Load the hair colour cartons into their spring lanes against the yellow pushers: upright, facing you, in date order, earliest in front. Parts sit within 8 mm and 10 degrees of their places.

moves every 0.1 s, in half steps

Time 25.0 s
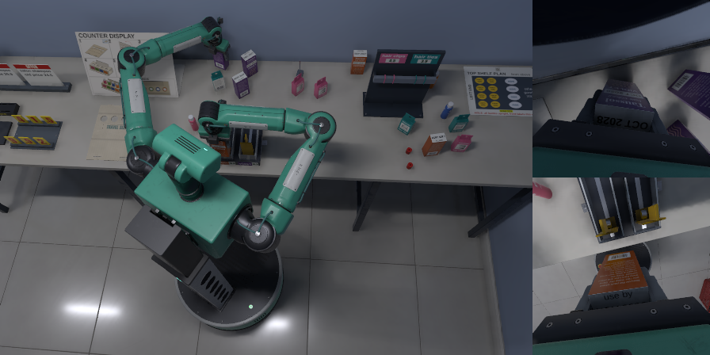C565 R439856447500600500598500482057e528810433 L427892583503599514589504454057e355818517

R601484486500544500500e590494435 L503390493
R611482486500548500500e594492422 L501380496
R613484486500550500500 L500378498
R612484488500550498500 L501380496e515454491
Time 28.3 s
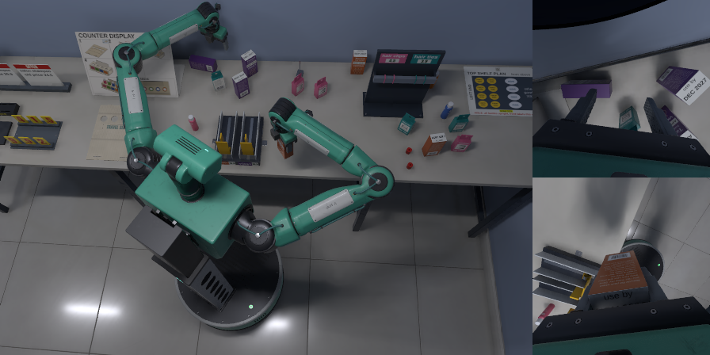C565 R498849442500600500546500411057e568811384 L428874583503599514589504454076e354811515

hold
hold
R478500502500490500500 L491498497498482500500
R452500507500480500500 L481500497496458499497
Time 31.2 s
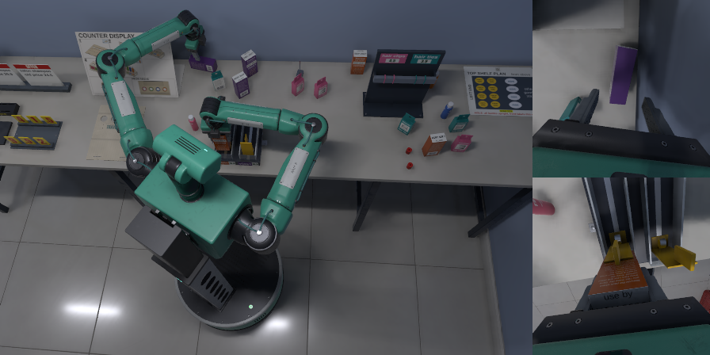C565 R434875464500600500600500491057e523822438 L406883582504599512529488595069e338813511

R500536498
R501546494
R502548489
R500546490
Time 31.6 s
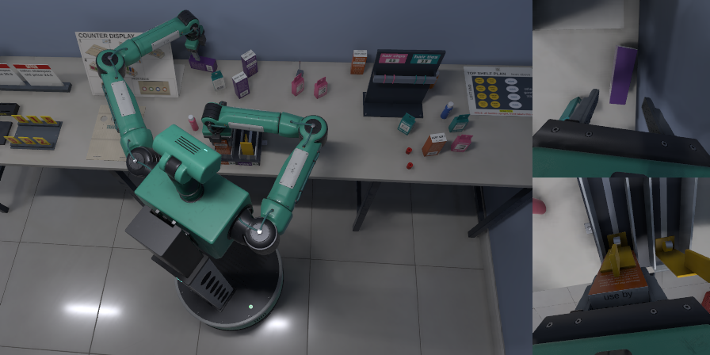C565 R434884463500600500600500491057e523827439 L406883583504599512529488595069e338813511

R501538492
R501522494
hold
hold
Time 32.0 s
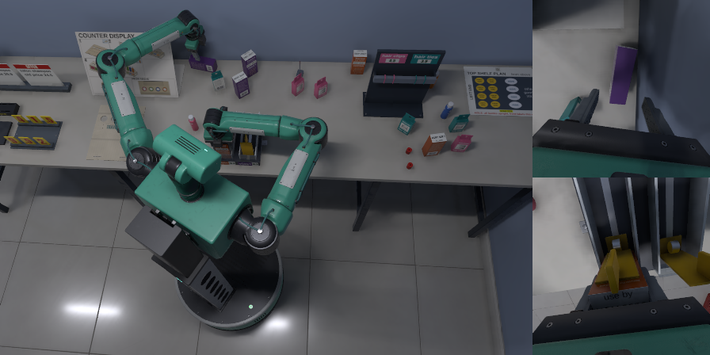C565 R434890462500600500600500491057e523830439 L406883583504599512529488595069e338813511

R500500498500500500519 L500516500
R499500496 L502536502
L503558506
L503570506e517536513
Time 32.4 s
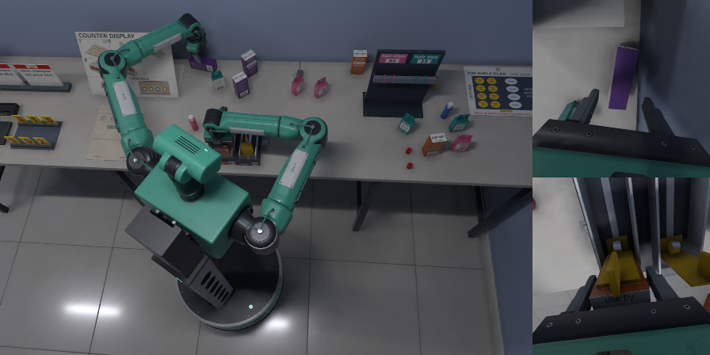C565 R434890462500600500600500491076e523830439 L406890584504599512529488595069e339816512

R501496496 L501572504e515544514
R501492496 L500564500e512542512
R502478498 L500556498
R500462500 L499550496
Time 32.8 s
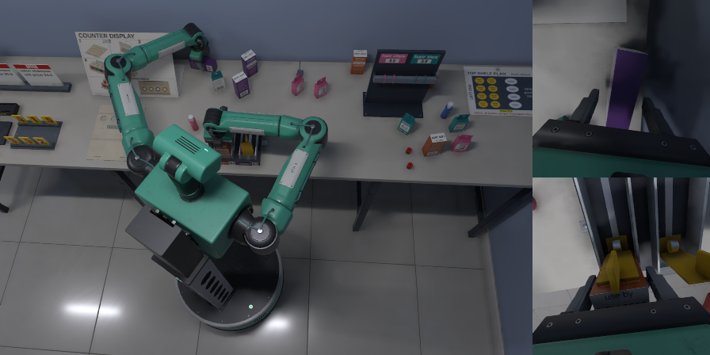C565 R434888462500600500600500491076e523829439 L406905585503599511529488595069e341824514

R500434500 L501538496
R500414498 L501524496500498500465
R500406498 L502510498
R500410498
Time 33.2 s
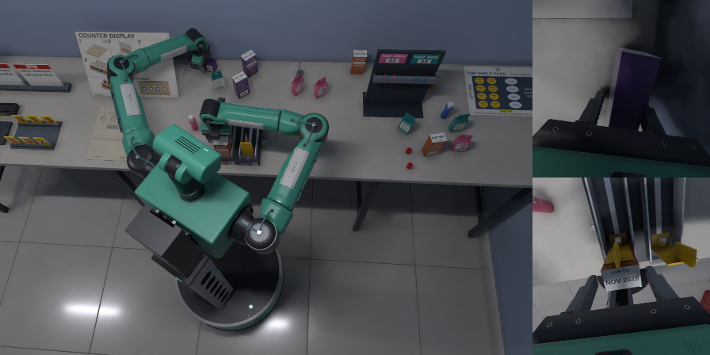C565 R434873463500600500600500491076e523820438 L406911584504599511528488595042e342826514

R500430498
R500454498
R502478498
hold
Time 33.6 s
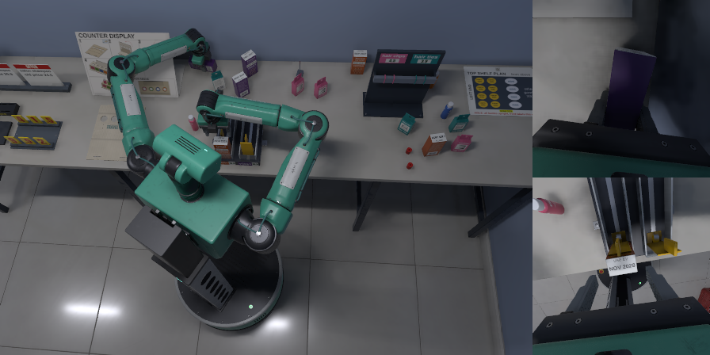C565 R434862463500600500600500491076e522815437 L406911584503599511528488595037e342826514

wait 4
R499500496
hold
hold
hold
R524498496500508500500 L500482498
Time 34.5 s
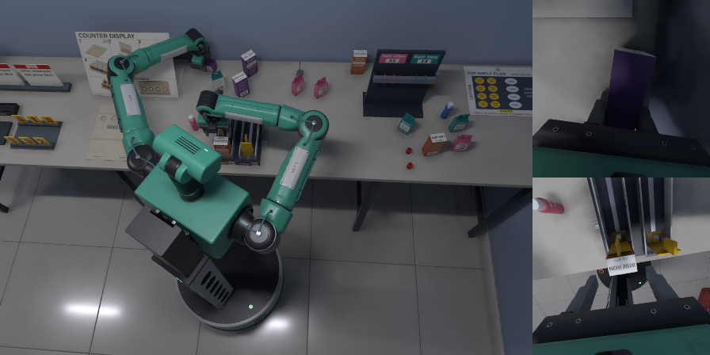C565 R434862463500600500600500491076e522815437 L406911584503599511528488595037e342826514

R552498495500518500500 L499466496
R586496493500530500500 L501442496
R606496491500536500500 L503424491498500502500
R616496489500538500500 L500410490494500503500
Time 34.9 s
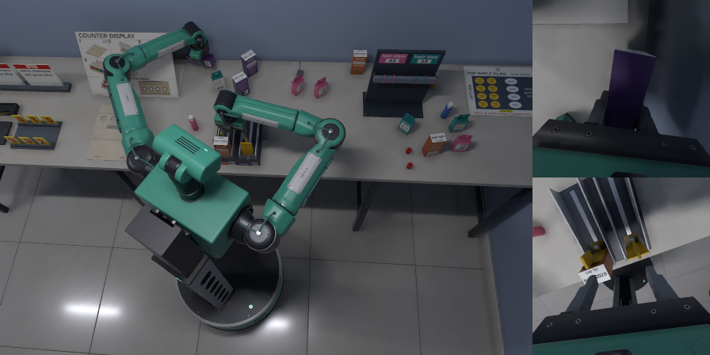C565 R452862462500600500595500469076e536816429 L406899584503599511528489595037e340823513

R616498489500540498500e585500430 L498406486492500503500e506466497
R616498491500540498500e578500425 L497406484490500502500e508464497
R619496493500540498500e575504421 L501404482491502504500
R618496491500540500500e567508421 L513414469491506504500
